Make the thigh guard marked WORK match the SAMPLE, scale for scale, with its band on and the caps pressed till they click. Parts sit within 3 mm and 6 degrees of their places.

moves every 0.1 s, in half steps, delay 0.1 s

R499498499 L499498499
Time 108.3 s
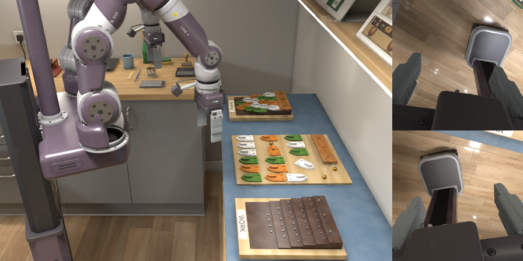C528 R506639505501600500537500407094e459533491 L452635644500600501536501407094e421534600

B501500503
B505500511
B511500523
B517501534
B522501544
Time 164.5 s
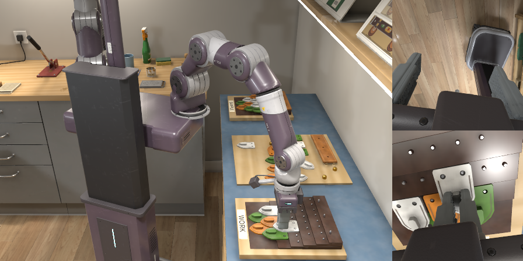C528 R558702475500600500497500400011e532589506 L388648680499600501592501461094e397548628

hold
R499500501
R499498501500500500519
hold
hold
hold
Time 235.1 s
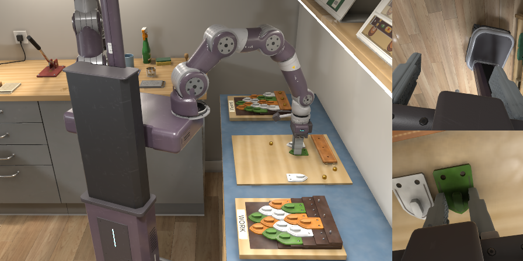C528 R593707588500600500498500400027e554593576 L388648680499600501592501462094e397548627

R499500499
hold
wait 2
R499468499
R498436496
R495418476
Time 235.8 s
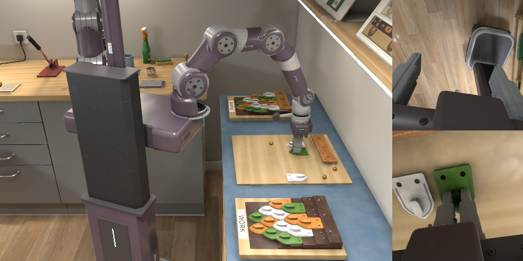C528 R593705588500600500498500400011e554591576 L388648680499600500592501462094e397548627

R488418451
R483444421
R481474397
R479494388
R480498386e485492437 Le501500501
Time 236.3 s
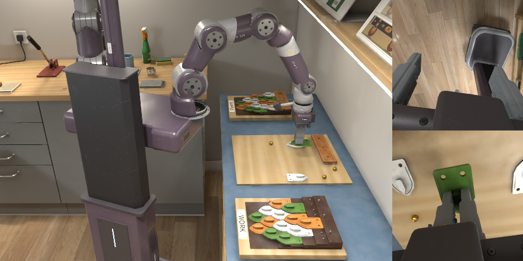C528 R590690573500600501498501400011e548578565 L388648680499600500592501461094e397548627

R480498386
R478496386
R478498386
R478498386
R480498386
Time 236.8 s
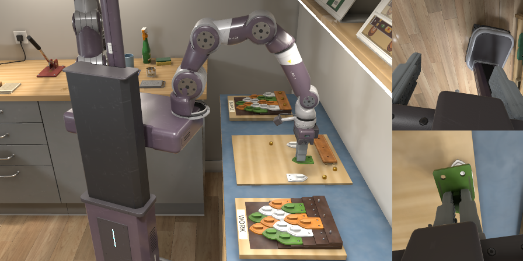C528 R584690539500600501498501400011e544576544 L388648680499600500592501461094e397548628

R480498386
R479498385500502500500
R478500386
R479498388
R481500389
